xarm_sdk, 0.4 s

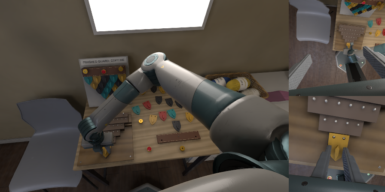R 423 74 32, 0 -1 -100, -25 -97 1, 28. L 611 171 690, 0 0 -100, 0 -100 0, 128. Base. Head -21 50. Camera 128 -27 768, 59 -24 -77, -37 -93 0
right.set_servo_cartesian([423.1, 74.3, 32.0, 179.7, -0.2, -14.6])
right.set_gripper_position(185)
left.set_servo_cartesian([610.6, 171.0, 689.9, 180.0, 0.1, 0.1])
left.set_gripper_position(850)
base.move(0.0, 0.0, 0.0)
head.move(-21.5, 50.0)

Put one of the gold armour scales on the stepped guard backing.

right.set_servo_cartesian([423.6, 74.1, 42.1, 179.7, -0.2, -14.6])
left.set_servo_cartesian([610.7, 171.0, 689.9, 180.0, 0.1, 0.1])
base.move(0.1, 0.0, 0.0)
